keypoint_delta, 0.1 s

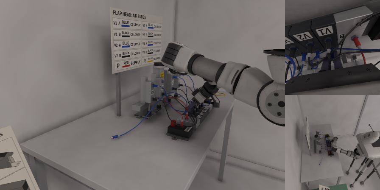R 252 375 1016, -54 78 32, -52 0 -86, 10. Base. Camera 1300, 0 28 96, 100 -1 0

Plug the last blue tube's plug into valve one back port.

R500506500495501492506501509 B500500500
